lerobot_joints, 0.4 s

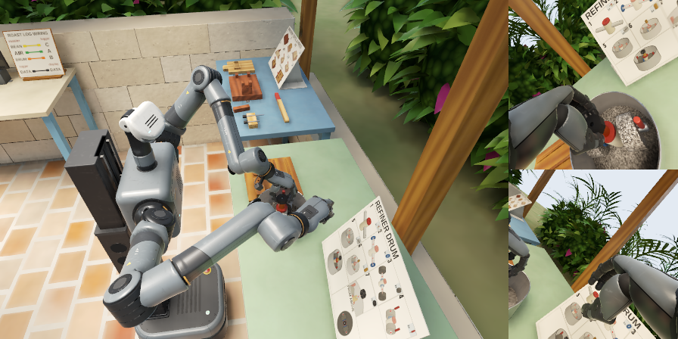R joints 69 113 -48 119 128 -32 -11, 568 -280 290, 41 29 -87, 71 50 50, 36, tips 17 20 123, 26 73 125, 6 73 125, -13 41 66. L joints 139 41 -115 120 88 -55 105, 513 -60 140, -1 1 -100, -100 -1 1, 32, tips 16 -21 123, 26 -70 125, 6 -70 124, -13 -42 57. Torso joints 542. Base. Camera 325 -835 1011, 8 73 -67, 99 -13 -2
{"right_j1.pos": 68.5, "right_j2.pos": 113.4, "right_j3.pos": -48.4, "right_j4.pos": 119.4, "right_j5.pos": 128.2, "right_j6.pos": -32.0, "right_j7.pos": -10.9, "right_grip.pos": 38, "right_thumb_x.pos": 16.5, "right_thumb_y.pos": 20.3, "right_thumb_z.pos": 123.4, "right_index_x.pos": 25.9, "right_index_y.pos": 72.9, "right_index_z.pos": 124.6, "right_middle_x.pos": 5.6, "right_middle_y.pos": 73.1, "right_middle_z.pos": 124.7, "right_ring_x.pos": -13.2, "right_ring_y.pos": 40.7, "right_ring_z.pos": 66.3, "left_j1.pos": 138.6, "left_j2.pos": 41.1, "left_j3.pos": -114.5, "left_j4.pos": 119.8, "left_j5.pos": 87.7, "left_j6.pos": -54.9, "left_j7.pos": 104.9, "left_grip.pos": 33, "left_thumb_x.pos": 16.3, "left_thumb_y.pos": -21.4, "left_thumb_z.pos": 123.3, "left_index_x.pos": 25.6, "left_index_y.pos": -69.6, "left_index_z.pos": 125.1, "left_middle_x.pos": 5.6, "left_middle_y.pos": -70.0, "left_middle_z.pos": 124.5, "left_ring_x.pos": -13.4, "left_ring_y.pos": -41.6, "left_ring_z.pos": 57.2, "t1.pos": 541.7, "forward.pos": 0.0, "left.pos": 0.0, "turn_left.pos": 0.0}

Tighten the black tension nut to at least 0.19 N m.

{"right_j1.pos": 68.6, "right_j2.pos": 113.6, "right_j3.pos": -48.4, "right_j4.pos": 119.5, "right_j5.pos": 128.3, "right_j6.pos": -31.9, "right_j7.pos": -11.0, "right_grip.pos": 38, "right_thumb_x.pos": 16.6, "right_thumb_y.pos": 20.2, "right_thumb_z.pos": 123.4, "right_index_x.pos": 26.0, "right_index_y.pos": 73.0, "right_index_z.pos": 124.6, "right_middle_x.pos": 5.6, "right_middle_y.pos": 73.2, "right_middle_z.pos": 124.7, "right_ring_x.pos": -13.3, "right_ring_y.pos": 40.6, "right_ring_z.pos": 66.4, "left_j1.pos": 129.9, "left_j2.pos": 53.7, "left_j3.pos": -112.0, "left_j4.pos": 121.8, "left_j5.pos": 89.2, "left_j6.pos": -33.7, "left_j7.pos": 56.6, "left_grip.pos": 18, "left_thumb_x.pos": 19.7, "left_thumb_y.pos": -53.5, "left_thumb_z.pos": 112.5, "left_index_x.pos": 23.6, "left_index_y.pos": -50.6, "left_index_z.pos": 119.7, "left_middle_x.pos": 5.6, "left_middle_y.pos": -53.1, "left_middle_z.pos": 118.3, "left_ring_x.pos": -13.2, "left_ring_y.pos": -41.1, "left_ring_z.pos": 57.4, "t1.pos": 541.9, "forward.pos": -0.1, "left.pos": 0.0, "turn_left.pos": 0.0}
